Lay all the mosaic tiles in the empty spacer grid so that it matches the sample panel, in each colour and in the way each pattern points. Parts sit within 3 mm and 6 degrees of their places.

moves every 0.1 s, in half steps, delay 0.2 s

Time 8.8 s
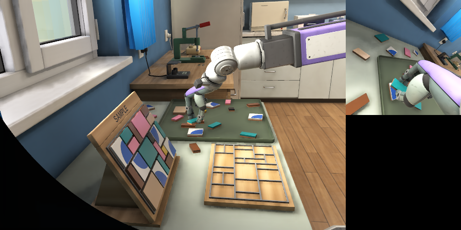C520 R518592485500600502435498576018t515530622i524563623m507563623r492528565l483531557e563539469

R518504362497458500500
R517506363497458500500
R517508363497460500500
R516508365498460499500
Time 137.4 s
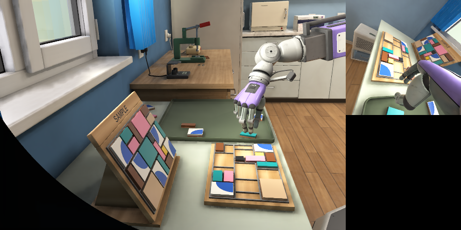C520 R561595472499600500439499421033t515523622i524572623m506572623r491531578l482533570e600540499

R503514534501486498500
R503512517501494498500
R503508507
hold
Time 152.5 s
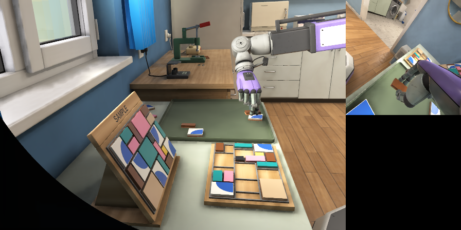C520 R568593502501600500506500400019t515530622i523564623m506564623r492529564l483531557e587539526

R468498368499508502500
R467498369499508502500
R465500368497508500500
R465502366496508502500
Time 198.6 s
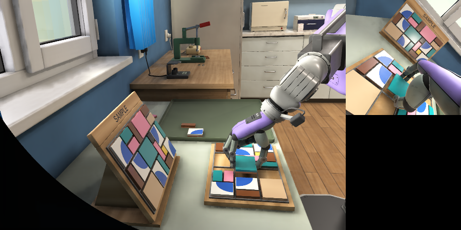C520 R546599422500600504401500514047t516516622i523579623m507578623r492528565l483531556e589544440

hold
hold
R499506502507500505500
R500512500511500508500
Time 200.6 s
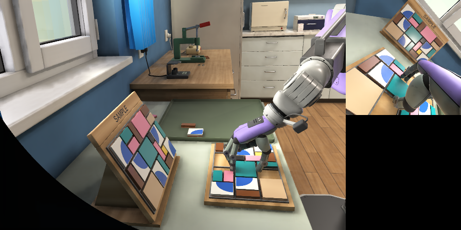C520 R546601422497600506401496514049t516515622i522580623m507580624r492528565l483531556e590547438

hold
Ri501505500
Ri501506500
Ri501507499
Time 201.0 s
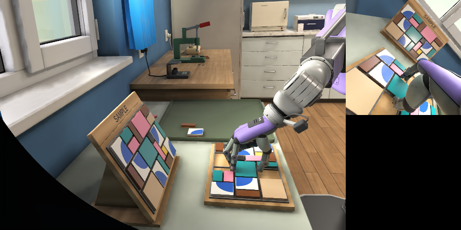C520 R546601422497600506401496513052t516514622i522580624m507581623r492528565l483531556e590547438

R498508503
R498496503
R495482507501498496500i501506499
R490468525501492496500
R483462549500486497500t500497500m500505500r499500503l500500506
R471468573498480499500t500496500
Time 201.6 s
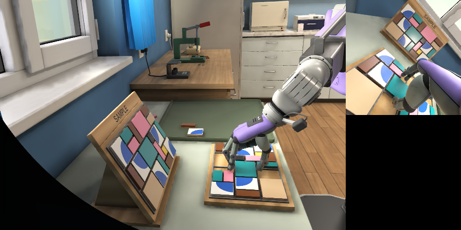C520 R546600422498600506401498513055t516514622i523587623m507581623r492528565l483531556e590545439

R460480585497474500500i500499500r499502508l499501509
R453488589497472500500m500501499r500502506l499501505
R448492588497470500500i501498500r500501504
R446496582498472499500r500501503l500500505
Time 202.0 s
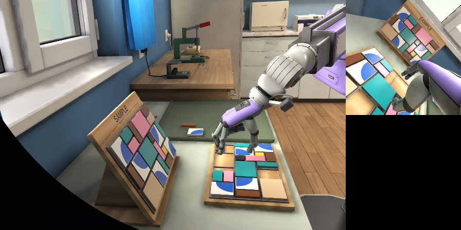C520 R540594435499600505400499499061t515510622i523587623m507586623r491529571l483531562e586540454

R442498576498472499500r500501504l500501506
R435498572497472500500
R428500569497472500500
R417502566497470500500
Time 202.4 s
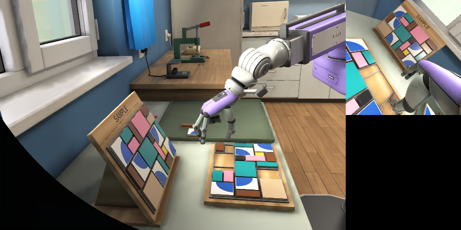C520 R529593451499600504402500478061t516509622i524585623m507586623r491531577l482531568e576539474

R408506562497468500500
R395508556500466500500
R386510548500466500500
R387512536497468500500
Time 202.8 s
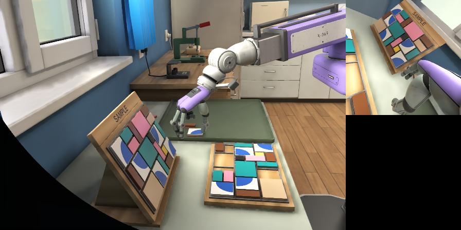C520 R511594465499600501409500458061t516509622i524585623m507586623r492531578l482532570e558540489

R397516526497472500500
R419516514500480500500
R439516506500486500500
R463514504499492502500
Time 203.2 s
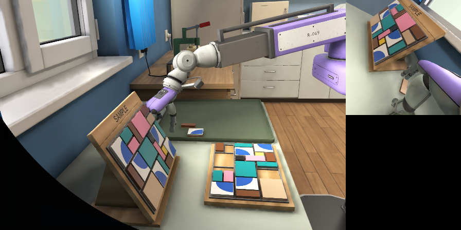C520 R491596471500600500420500440061t516509622i524585623m507586623r492531578l482532570e532543499

R483510503499496502500
R499504502
R502500501
hold
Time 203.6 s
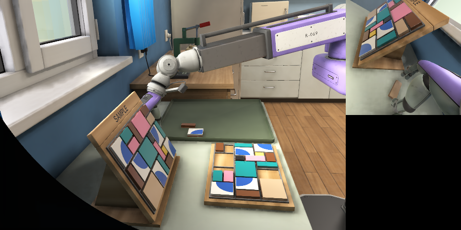C520 R479600472500600500426500433061t516509622i524585623m507586623r492531578l482532570e521546500

hold
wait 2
R502514501
R500528503
R500528503
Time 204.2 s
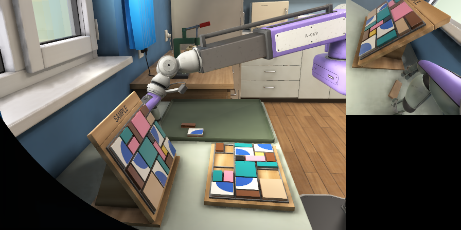C520 R479600472500600500426500433061t516509622i524585623m507586623r492531578l482532570e521546500

R502518501
R503508502
hold
Rt499500500
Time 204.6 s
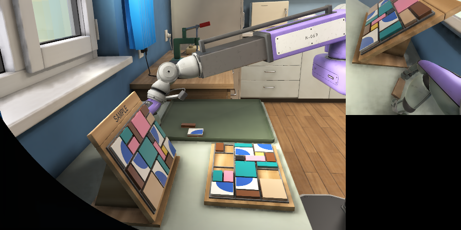C520 R479606472500600500426500433061t516509622i524585623m507586623r492531578l482532570e521551500

R502498501t499503500i500498500m500497500
Rt499507500i500494500m500493500
Rt500510500i500491500m500490500
Rt500501500i500501500m499500500
Rt501505499i499500500m500499500r500500497l501500499
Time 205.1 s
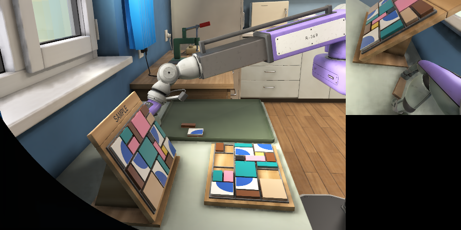C520 R479606472500600500426500433057t515511622i524583623m507583623r492531578l482532570e521551500

Rt501509498i499498500m500497499r500499496l501499496
Rt501511498i499495500m500495499r500499496l502499496
Ri500494500m500494499r500499496l502499496
R502496501t500509499m500494499r500499496l501500496
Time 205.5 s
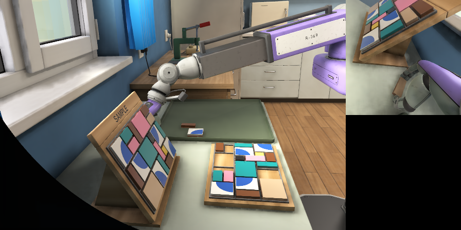C520 R479606472500600500426500433048t515517622i523581623m506580623r492531577l482532568e521551500

R502494501r500499496l501499496
R502492501r500499496l501499496
R502490501t501511498m500494499r500499496l501500496
R500484503r500499496
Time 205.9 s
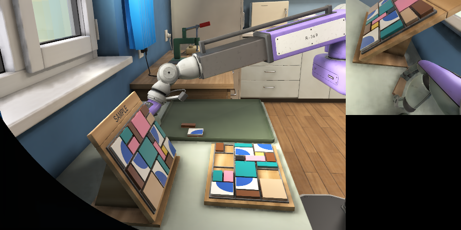C520 R479606472500600500426500433047t515517622i524579623m506579622r492530572l483531563e521551500

R502478504r500499496
R503472502r500499496l500500498
R502468501
R502472501
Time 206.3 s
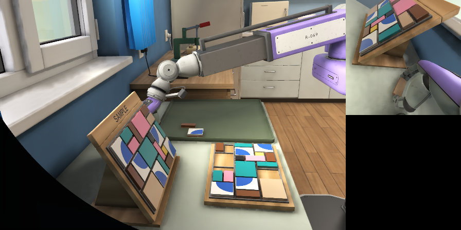C520 R479604472500600500426500433047t515517622i524579623m507579623r492528568l484531559e521549500

Rr500501497
R502494501
hold
hold
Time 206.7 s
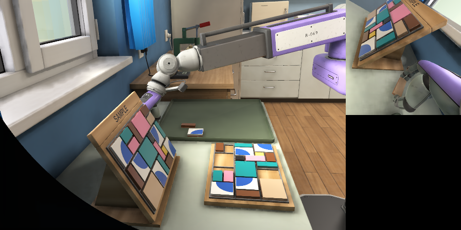C520 R479599472500600500426500433047t515517622i524579623m507579623r492528566l484530557e521545500

R510488502500498500500
R522480500500494500500
R544476496500486500500
R563478493498480499500
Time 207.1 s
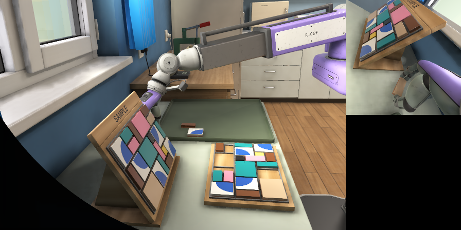C520 R479598472500600500426500432047t515517622i524579623m507579623r492529565l483530556e522544500

R588480489498472499500
R605484486498466499500
R620488479500462497500
R624492472500460497500
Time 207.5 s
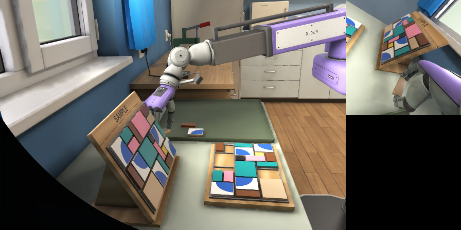C520 R494594470500600500439500421047t515517622i524579623m507579623r492529565l483530556e531541501

R625498468500460497500
R622504465500462497500
R613510464500464497500
R596514467500468497500
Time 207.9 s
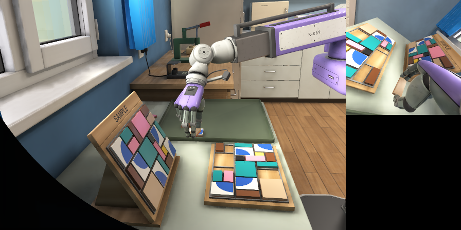C520 R520593465500600500463500407047t515517622i524579623m507579623r492529565l483530556e548539500

R576518475500474497500
R557522481500482497500
R532518488500490497500
R516514494
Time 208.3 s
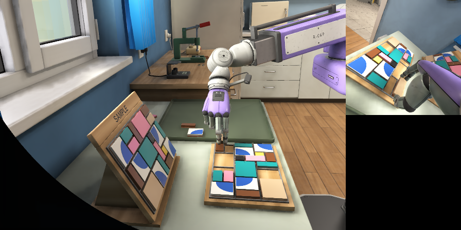C520 R538597458501600500483501402047t515517622i524579623m507579623r492529565l483530556e561541496

hold
hold
hold
hold
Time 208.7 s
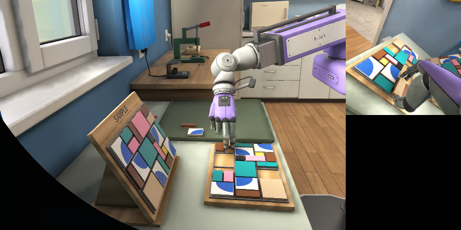C520 R541599457502600500486501401047t515517622i524579623m507579623r492529565l483530556e563544494

hold
R502506501496498509500
R502512501492498519500
R502512501494500515500
R502508501
R503504502499500502500
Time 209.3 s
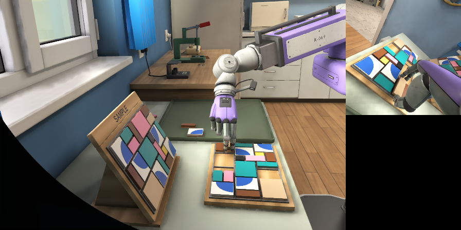C520 R541600457498600499486498401047t515517622i524579623m507579623r492529565l483530556e566546496

R505502503498500499500
R500500503502500490500
R494502501507500480500
R496500499504500483500
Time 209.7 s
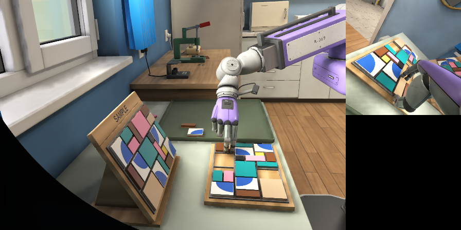C520 R541602457494600496486495401047t515517622i524579623m507579623r492529565l483530556e567547496

Rt501508499i500496500m499495500
R502500501t500503500i500499500m500498500r500500499
Rt500499500i500501500m500501500r500499500
Rr499500500
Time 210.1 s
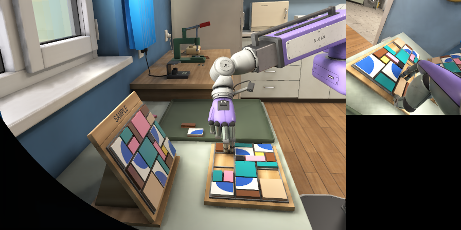C520 R541602457503600499486499401047t515517622i524579623m506579623r492529565l483530556e562547495

Ri500501500m500501500r500501500
Rt500499500i500502500m500502500r500501500
Rr500500499
Ri500502500
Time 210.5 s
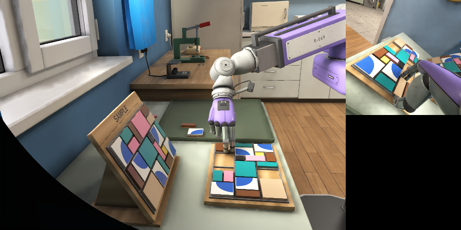C520 R541602457503600499486499401049t515515622i524580623m507580623r492528565l483530557e562547495

Ri500502500
hold
Ri500502500
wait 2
R500486503
R498472506
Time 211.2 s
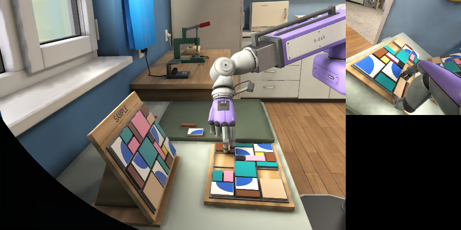C520 R541602457503600499486499401053t515514622i524583623m507582623r492529565l483530557e562547495

R484462523500502500500t500499500m500501500r500500503l500500505
R465462546500504500500t500497500i500502500m500503500r500500505
R444470570500508500500t500496500i500503500m500504500r499502508l499501509
R428480589502510501500t500496500i500502500r499502506
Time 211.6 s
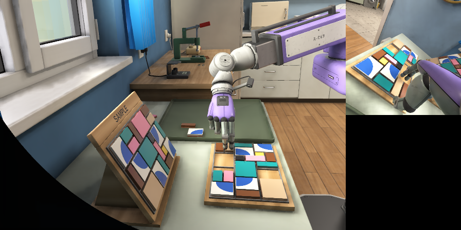C520 R541599458503600499486499401053t515514622i524583623m507582623r492528565l483530557e562543496

R420488600502512501500r499502505
R416492607500512503500r500501503l500501502
R414494609500512503500r500501503l500501502
R413496610502512501500l500501504
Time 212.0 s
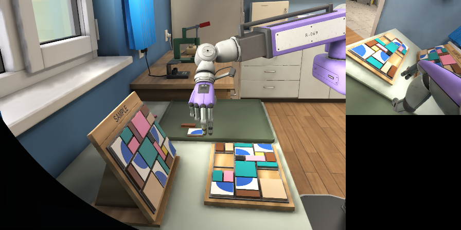C520 R526593475503600499479500402061t515510622i524586623m507586623r491530575l482531566e551540510

R414500609502512501500l500501504
R416502607503512502500
R414504609503514502500
R414506609500512503500
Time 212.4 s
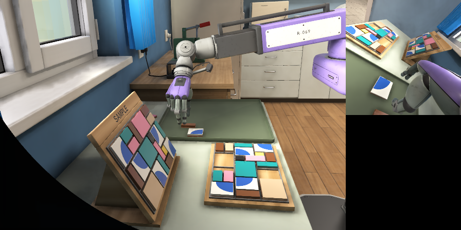C520 R507593498502600499471499404061t515510622i524586623m507586623r491531578l482532569e536540527

R414508609500512503500
R416510607502512501500
R421512599503512502500
R431514586502510504500
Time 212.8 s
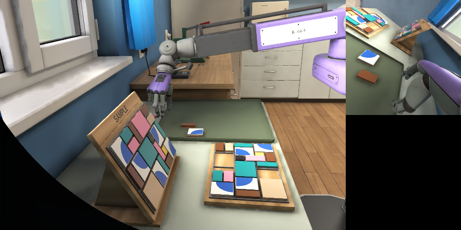C520 R489595520501600499463499407061t515510622i524586623m507586623r491532578l482532570e520541546

R445516569500508503500
R459516555502508501500
R478514531
R490510515
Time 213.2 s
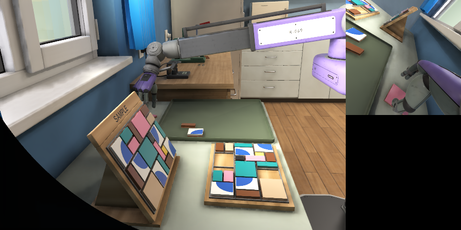C520 R474598538500600499456499410061t515510622i524586623m507586623r491532578l482532570e507544561

R497504505
hold
R503498500
hold
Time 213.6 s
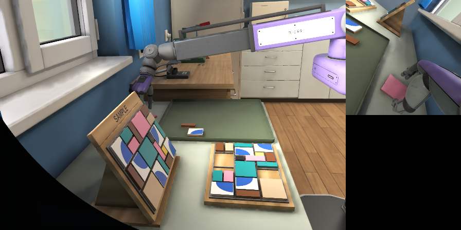C520 R470600542500600500454500411061t515510622i524586623m507586623r491532578l482532570e504546564

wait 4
R503498500
hold
hold
hold
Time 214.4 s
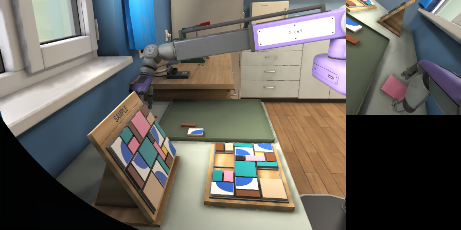C520 R470601542500600500454500411061t515510622i524586623m507586623r491532578l482532570e504546564

R502512501
R502528501
R502528501
R503520500
hold
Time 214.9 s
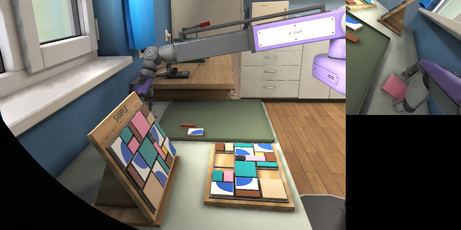C520 R470604542500600500454500411061t515510622i524586623m507586623r491532578l482532570e504549564

hold
Rt500501500i500503499m500498500
Rt500505500i500500499m500495500
R502498501t500508500i500495500m500492500
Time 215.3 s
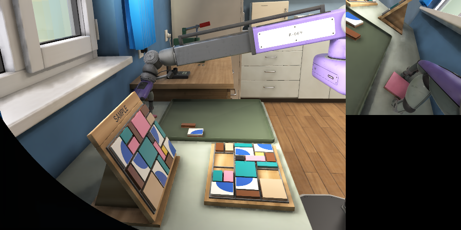C520 R470606542500600500454500411061t515510622i524586623m507586623r491532578l482532570e504552564

Rt500510500i500491500m500495500
Rt500507500i500490500m500495500
Rt500495500i500497500m499500500
Rt500496500i499501500m500499500
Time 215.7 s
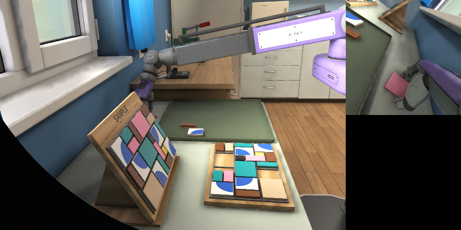C520 R470606542500600500454500411050t515515622i524582623m507580623r491532578l482532570e504552564

Rt500502499i499500500m500497499r500499498l501500499
R502496501t501510499i499496500m500494499r500499496l501499496
Rt501512499i500494500m500493499
R502494501t501511499i500494500m500492499r500499496l501499496
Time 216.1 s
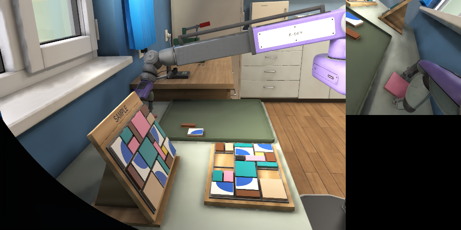C520 R470606542500600500454500411049t515515622i523580623m506579623r492531578l482532569e504552564

R502490501t500511498i500494499r500499496l502500496
R502486501m500492498r500499496
R502480501t500512497r500499496l501500496
R502474501r500499496l500499496
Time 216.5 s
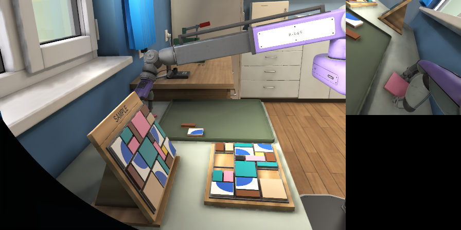C520 R470605542500600500454500411047t515516622i524577623m507577623r492530573l483531564e504551564

R503470500
R503470500r500499496l500500497
R500480500
R500490500m499492499r500500496
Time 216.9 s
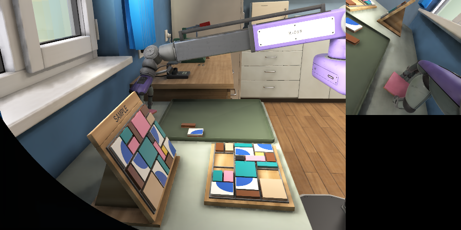C520 R470600542500600500454500411046t515516622i524577623m507577623r492529569l483531559e504547564

R502496501
hold
Rr500500497
hold
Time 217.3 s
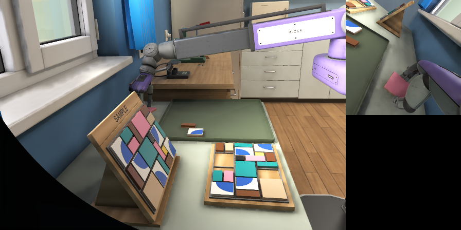C520 R470599542500600500454500411046t515516622i524578623m506577623r492529566l483531557e504545564

R503494495500502500500
R510486485499506502500
R522480469499510502500
R533480450499518502500
R545482429499526502500
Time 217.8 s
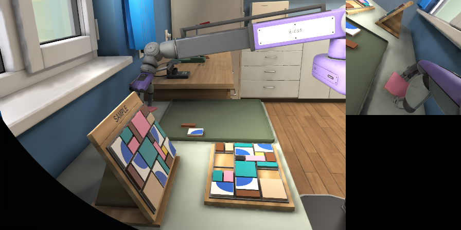C520 R471597540500600500452500412046t515516622i524578623m506577623r492528565l483531557e505544562

R556484410499532502500
R565486397498536503500
R569488387498538503500
R569490387498538503500
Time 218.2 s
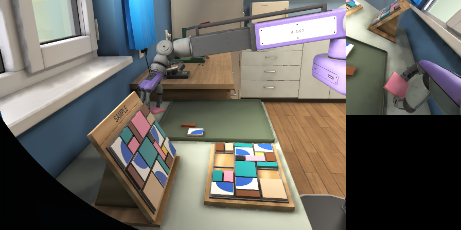C520 R479595527499600499438499421046t515516622i524578623m506577623r492528565l483531557e519541549

R569492387499540504500
R567494393499538504500
R563494400499534502500
R558496406499532502500
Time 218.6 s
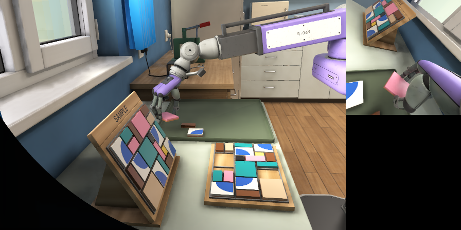C520 R495593501496600500417496445046t515516622i524578623m506577623r492528565l483531557e541540525

R555498411499532502500
R552500415498530503500
R552500415499530502500
R551500416499530502500
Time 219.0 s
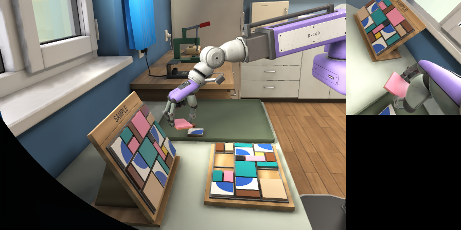C520 R507593481494600500406495466046t515516622i524578623m506577623r492528565l483531557e557540504

R549502419499528502500
R549504419499528502500
R550504418500528503500
R549506419500528503500
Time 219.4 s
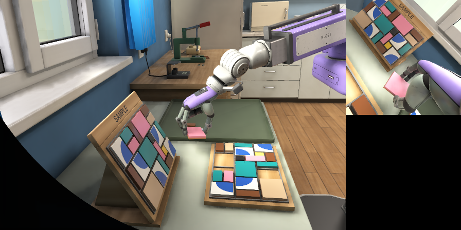C520 R518594464493600502401493486046t515516622i524578623m506577623r492528565l483531557e569541485

R545508424500528500500
R539510437500524500500
R531512449500518500500
R521514466500512500500
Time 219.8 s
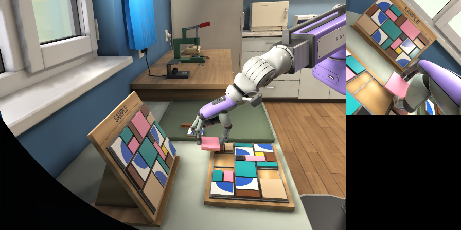C520 R527595447492600504401491506046t515516622i524578623m506577623r492528565l483531557e578543466

R514512480500506500500
R506508492
R501502498
R502500501498502499500
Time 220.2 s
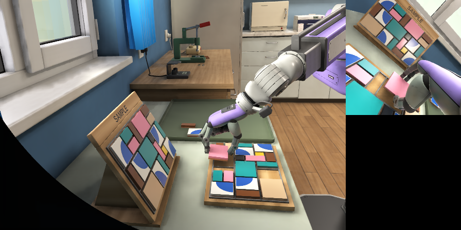C520 R531598441491600505401491514046t515516622i524578623m506577623r492528565l483531557e581545456

R502498501
R502496501500500500500t500511498i499494500m500491497l501500500
R499496502
hold
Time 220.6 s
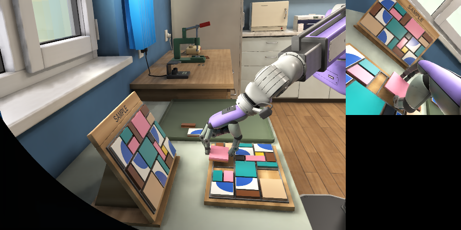C520 R532599440492600504402491515046t515516622i524578623m506577623r492528565l483531557e581546455

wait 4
R500498503
hold
hold
hold
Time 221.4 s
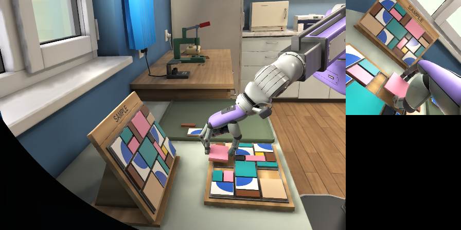C520 R531599440492600505401491514046t515516622i523577623m506577623r492528564l483531556e581546455

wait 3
R500506503502500501500
R500512503504498501500
R499512502t499512498m500492498
R499508502
R500504500
